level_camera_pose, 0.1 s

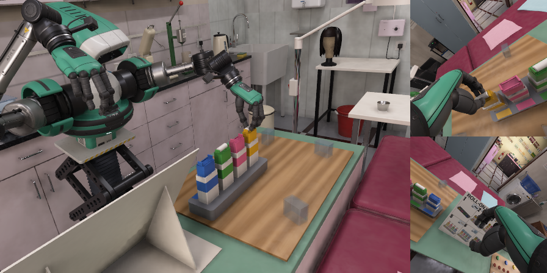R -257 187 641, 1 100 -1, 79 -1 -61, 38, tips 15 20 125, 24 73 125, 6 73 126, -10 41 66, -21 39 59. L 111 367 893, 0 100 -1, -83 1 56, 7, tips 15 -36 124, 24 -58 126, 7 -59 125, -10 -43 56, -22 -42 51. Base. Camera 546, -3 40 91, 100 9 0
R436547410501600499579499439038t500500500i500500500m500500500r500500500l500500500 L528592473500600499417501556007t500500500i500500500m500500500r500500500l500500500 B500500500

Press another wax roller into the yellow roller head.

Rl500499501 L528593473500600499417501556000t500498500i499501499m500500499r500501500l501500500
